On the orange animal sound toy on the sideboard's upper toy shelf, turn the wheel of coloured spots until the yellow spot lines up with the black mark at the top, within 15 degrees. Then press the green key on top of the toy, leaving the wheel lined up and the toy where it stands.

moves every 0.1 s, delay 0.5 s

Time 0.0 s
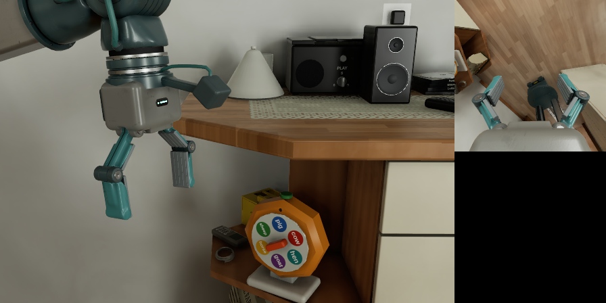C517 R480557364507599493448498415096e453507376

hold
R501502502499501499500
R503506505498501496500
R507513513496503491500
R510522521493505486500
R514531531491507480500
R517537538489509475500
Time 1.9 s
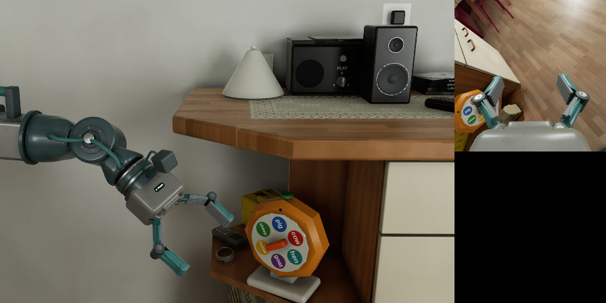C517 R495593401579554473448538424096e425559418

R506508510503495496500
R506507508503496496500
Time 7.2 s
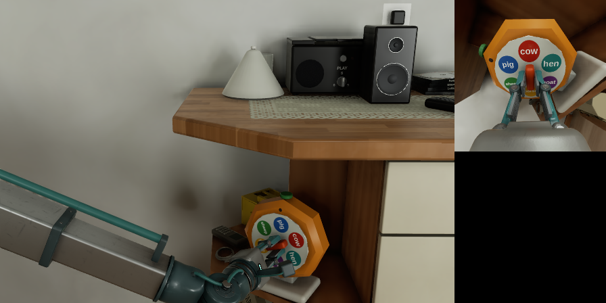C517 R526630471554500584526595483016e472619423

R500499500529500544500
R500499500528500544500
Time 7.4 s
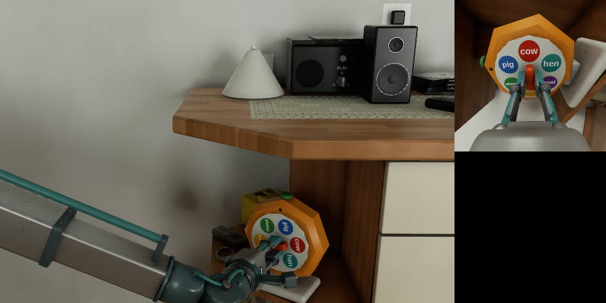C517 R526630471554500584502600499016e472619423

R500499500528500544500
R500499500528500543500
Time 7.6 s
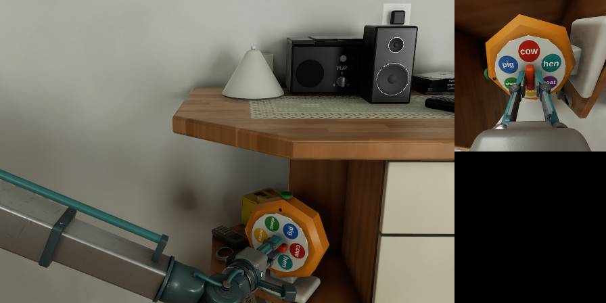C517 R526630471554500584476596516016e472619423

R500499500527500541500
R500499500521500532500
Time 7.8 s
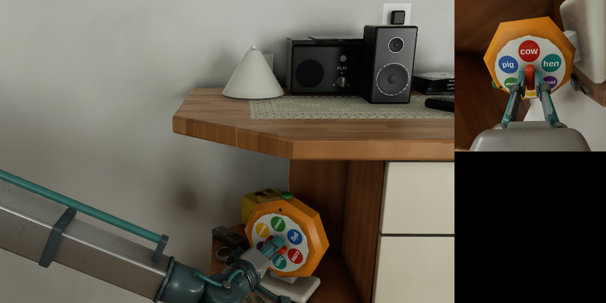C517 R526630471554500584457586528016e472619423

R500499500515500523500
R500499500508500512500
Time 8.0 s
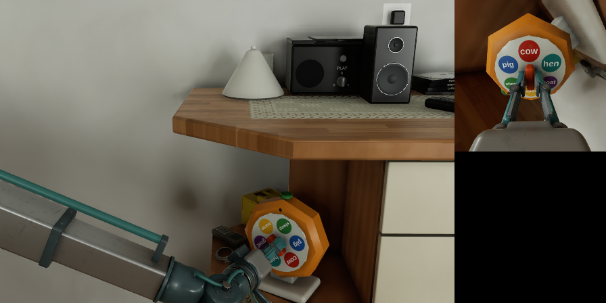C517 R526630471554500584432559543016e472619423

hold
hold
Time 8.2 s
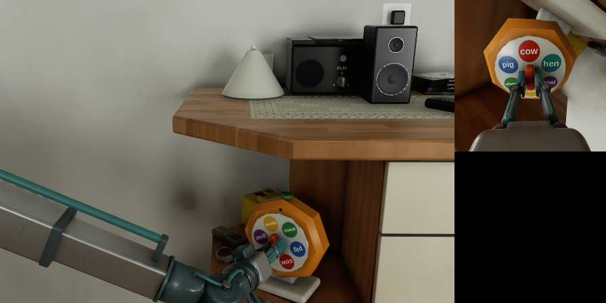C517 R526630471554500584422539550016e472619423

hold
hold
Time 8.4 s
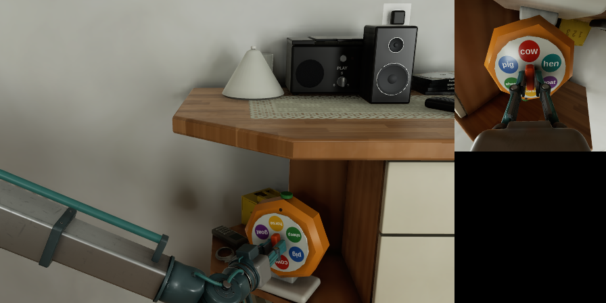C517 R526630471554500584416509554016e472619423

hold
hold
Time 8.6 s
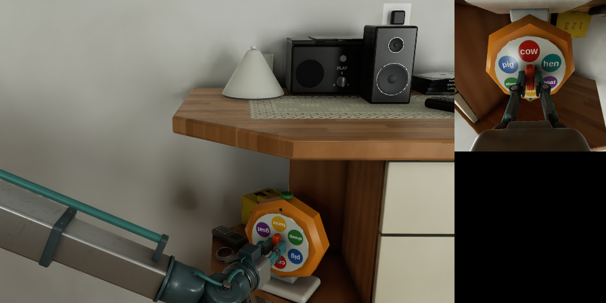C517 R526630471554500584416501554016e472619423

hold
hold
R500499500501500500517
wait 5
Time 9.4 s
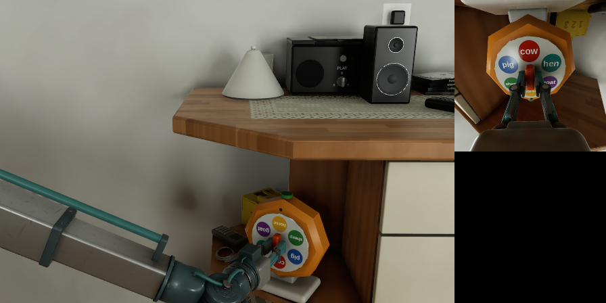C517 R526630471554500584416500554016e472619423

R498499497
R495496493
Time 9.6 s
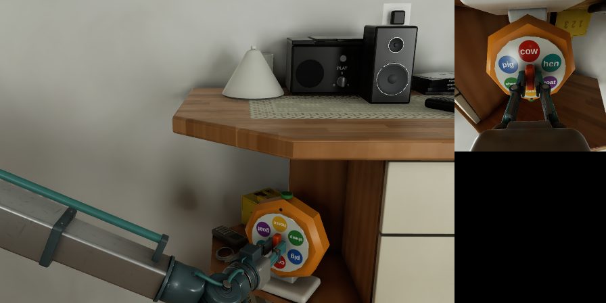C517 R526630471554500584416500554017e472619423

R492486489499500500500
R491472486498500501500
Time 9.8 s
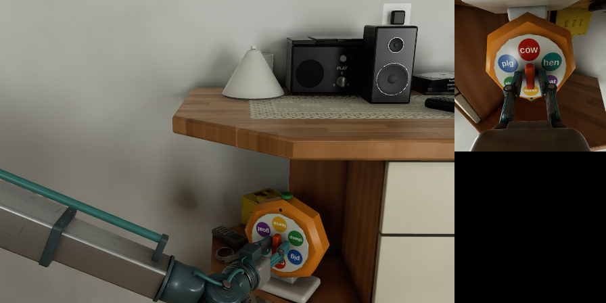C517 R526629471554500584416500554033e472619423

R492459487497500501500
R495451492496500502500
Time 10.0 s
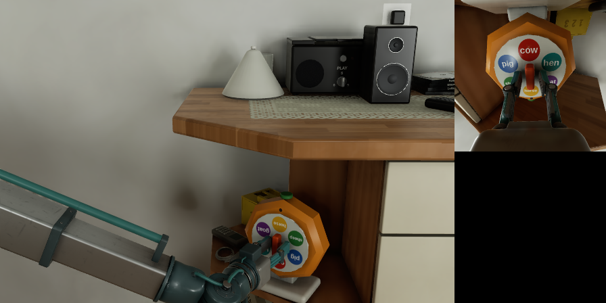C517 R526629471554500584416500554033e472619423

R499448499495500503500
R503447505494500504500
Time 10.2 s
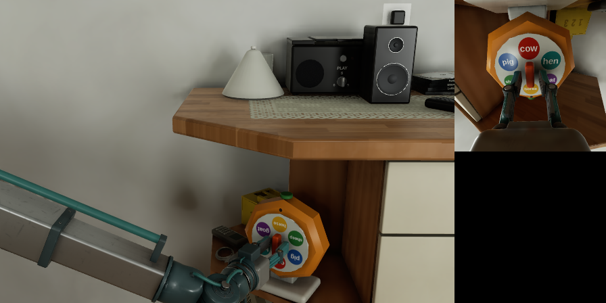C517 R525629469554500584416500554033e472618422

R508450513493500505500
R514456521491500506500
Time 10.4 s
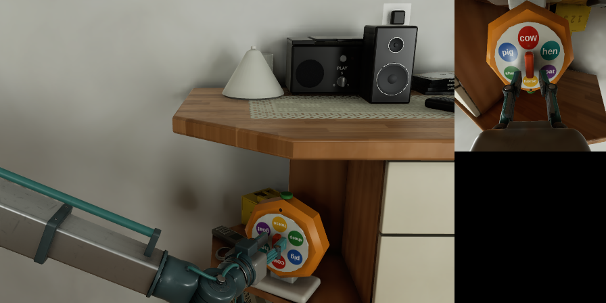C517 R523623467554501584416500554033e470615420

R518468528491500506467
R520483530492501505500
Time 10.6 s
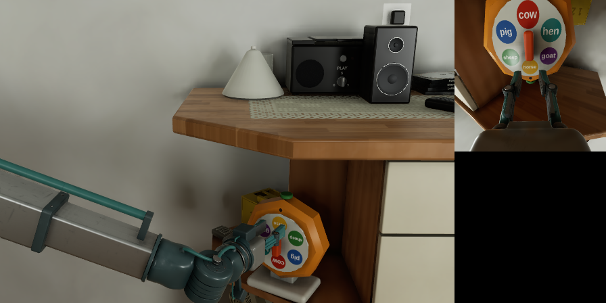C517 R522615466554504584416500554033e468606418

R517499526
R512509518
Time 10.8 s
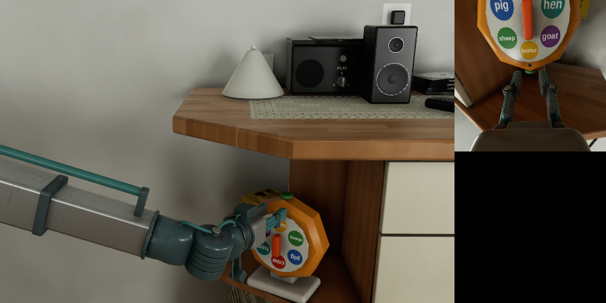C517 R523605466554509584416500554033e468595419

R506513509
R502513503500500500500
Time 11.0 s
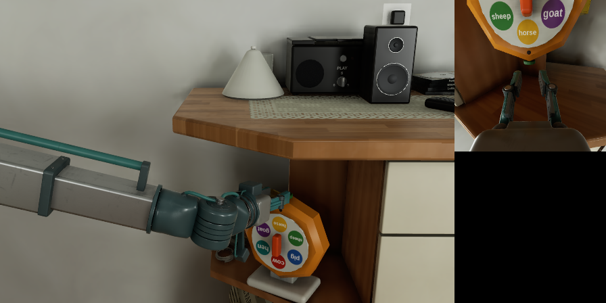C517 R526596472553517583416500554032e472581424

R500511500
R500508500
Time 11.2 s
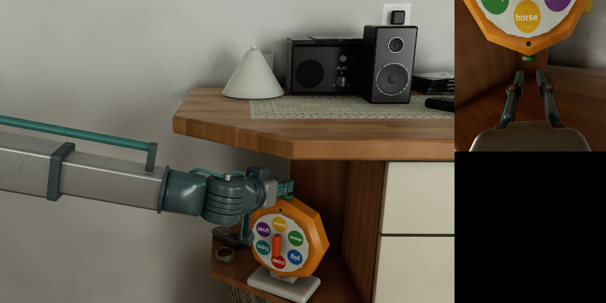C517 R529595476553521582416500554017e474578427

R500506500
hold
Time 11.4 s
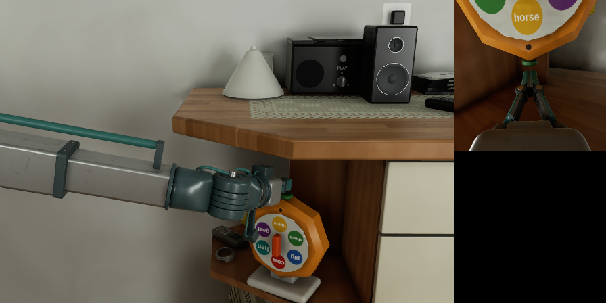C517 R531597479553522582416500554000e476579431

hold
R499497499
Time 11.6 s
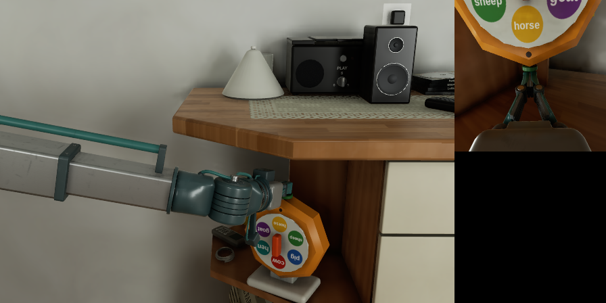C517 R531599479553522582416500554000e477581432

R498491496499500501540
R491486486499500501540
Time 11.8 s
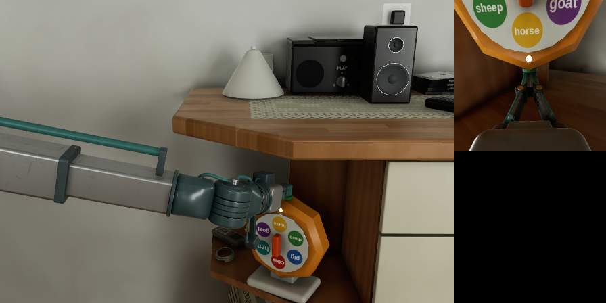C517 R531600479553522582416500554000e477582432

R483486474500500500540
R477492465500500500540
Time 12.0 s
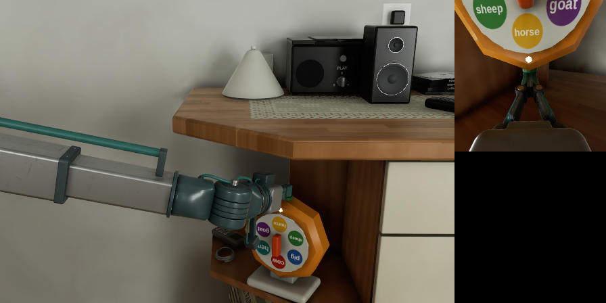C517 R531600479553522582416500554000e477582432

R474499460500499500540
R473504458500500500540
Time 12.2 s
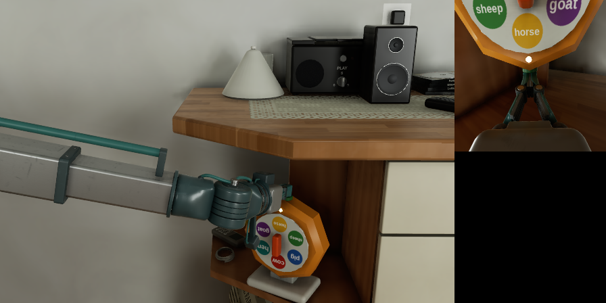C517 R531599479553522582416500554000e476581431

R472506457500500500540
R473506459500500500528
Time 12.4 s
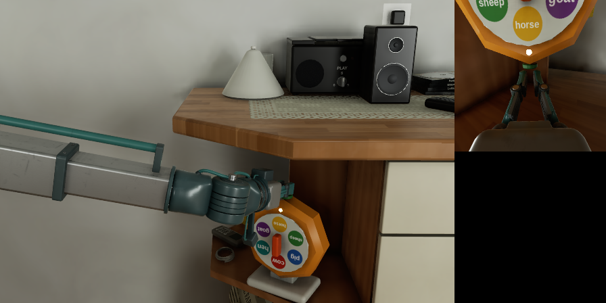C517 R530597477553523582416500554019e476580430

R475506461
R480505469
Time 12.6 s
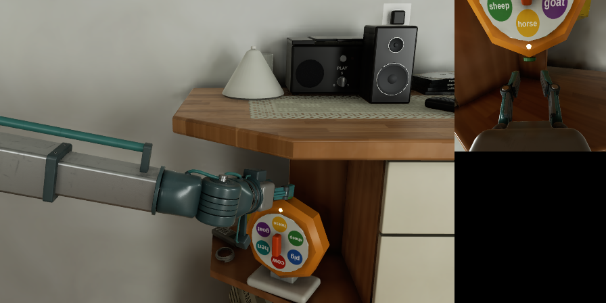C517 R525596470553522582416500554047e472578425

R486503479
R493501489
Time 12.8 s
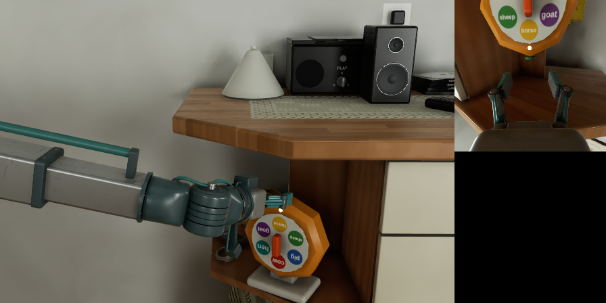C517 R520597463553522582416500554075e467578419

hold
R499500499
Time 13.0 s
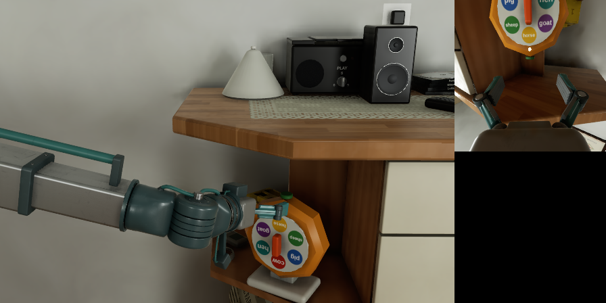C517 R515598455553522582416500554096e462579412

hold
hold
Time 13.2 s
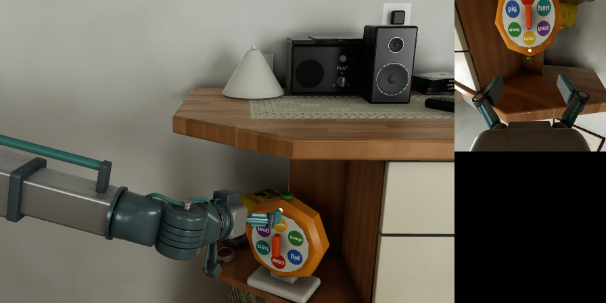C517 R512599450553522582416500554096e458580407

hold
hold
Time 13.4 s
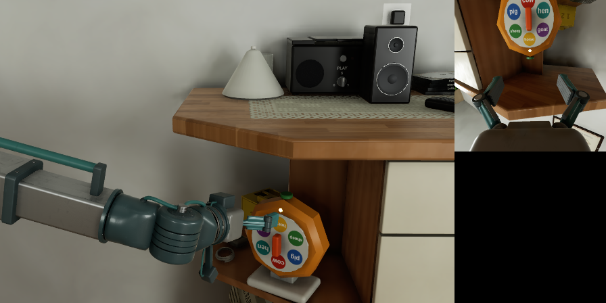C517 R511599448553522582416500554096e457580405

R501501500
hold
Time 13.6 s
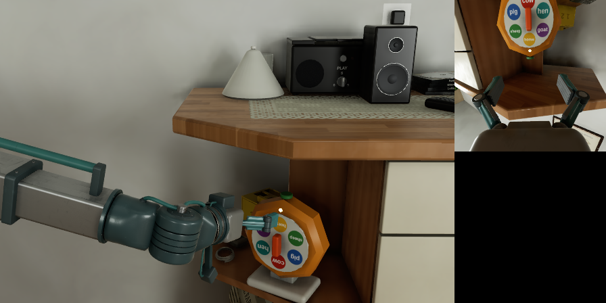C517 R511599448553522582416500554096e457580405

hold
hold
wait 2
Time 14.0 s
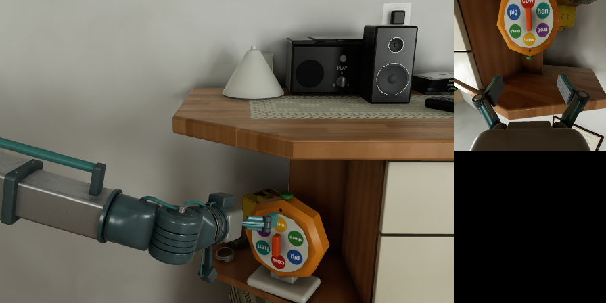C517 R511599448553522582416500554096e457580405

hold
hold
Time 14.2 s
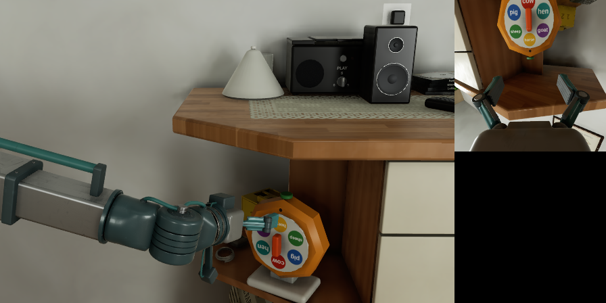C517 R511599448553523582416500554096e457580405

hold
hold
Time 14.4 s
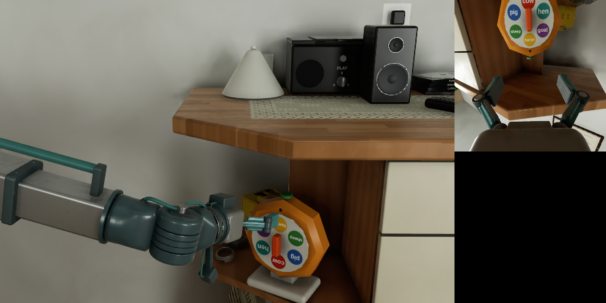C517 R511599448553522582416500554096e457580405

hold
hold
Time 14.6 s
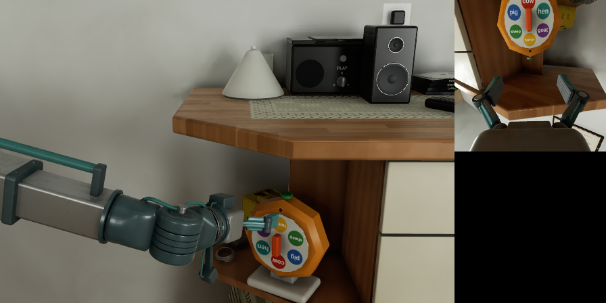C517 R511599448553522582416500554096e457580405

hold
hold
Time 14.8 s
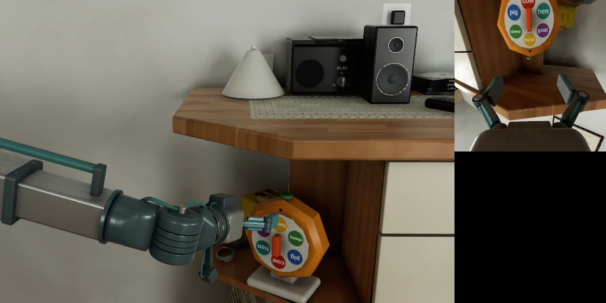C517 R511599448553522582416500554096e457580405

done
